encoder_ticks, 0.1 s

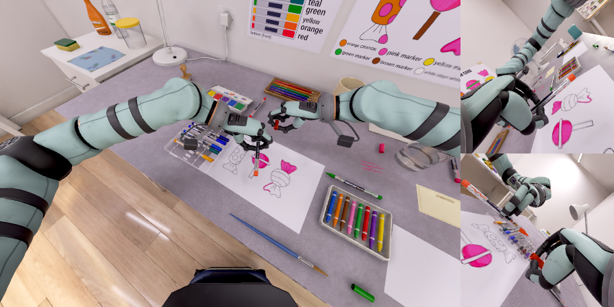R joints 82 78 -59 107 144 -37 -42, 586 -123 70, 12 45 -88, 29 84 47, 2, tips 15 29 90, 15 48 92, 5 38 53. L joints 90 46 -57 101 132 -52 -29, 506 -73 76, -11 -46 -88, 13 87 -47, 0, tips 15 -30 91, 15 -47 91, 6 -38 53. Torso joints 64. Base. Head 0 33. Camera 288 -1 388, 55 0 -84, 0 -100 0
2979,2939,1377,3261,3687,1631,1569,2,15,29,90,15,48,92,5,38,53,3070,2571,1398,3192,3554,1456,1722,0,15,-30,91,15,-47,91,6,-38,53,64,0,0,2048,2047,2423

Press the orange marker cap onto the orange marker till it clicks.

2989,2924,1365,3274,3689,1666,1555,0,16,34,88,16,42,89,5,37,53,3065,2533,1399,3170,3571,1454,1679,0,15,-36,88,17,-41,88,6,-37,53,65,0,0,2048,2047,2423
